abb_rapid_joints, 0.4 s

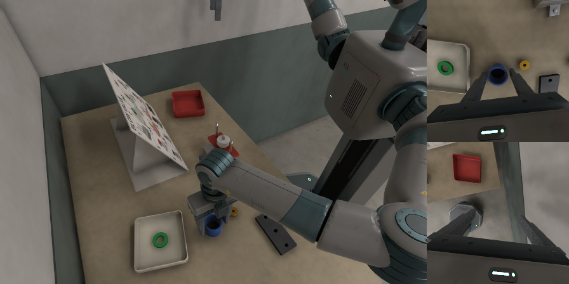R joints -18 131 26 87 128 -94 14, 522 -500 347, 0 0 -100, 0 -100 0, 128. L joints 97 47 -102 94 94 -83 -25, 643 318 28, 0 0 -100, -94 -34 0, 67. Torso joints 630. Base. Camera 705 638 694, -12 -70 -71, -99 15 2
T_ROB_R: MoveAbsJ [-17.7,130.7,25.6,86.8,128.3,-94.1,13.8], vmax, fine, tool0;
T_ROB_R: g_MoveTo 128.0;
T_ROB_L: MoveAbsJ [97.3,47.5,-102.3,93.8,94.3,-82.7,-24.5], vmax, fine, tool0;
T_ROB_L: g_MoveTo 66.9;
Set_torso [630.0];
Set_base [0.0,0.0,0.0];

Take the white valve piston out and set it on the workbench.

T_ROB_L: MoveAbsJ [97.9,47.5,-102.1,93.8,94.8,-83.5,-24.6], vmax, fine, tool0;
T_ROB_L: g_MoveTo 63.2;
Set_base [0.0,-0.1,0.0];
